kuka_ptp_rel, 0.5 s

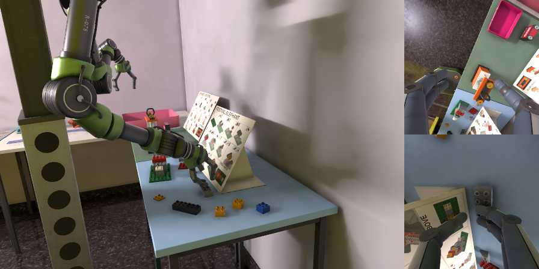R joints -17 -27 88 -93 -21 -67, 380 -181 51, 43 6 -90, -88 23 -41, 15, tips 0 -16 145, 12 15 147, -12 16 147. L joints 66 13 113 35 -102 133, 324 613 363, 0 0 -100, 100 8 0, 84, tips 0 51 146, 12 -50 147, -12 -50 147. Torso joints 830. Base. Camera -111 -1032 492, 47 84 -26, 86 -50 -6

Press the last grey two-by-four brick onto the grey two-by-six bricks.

R: PTP_REL {A1 -7.27, A2 0.32, A3 -1.01, A4 2.94, A5 -6.35, A6 0.73}
R: GRIP(15.6)
R: SET_index({index_x 0.0, index_y 1.2, index_z 0.1})
L: GRIP(84.4)
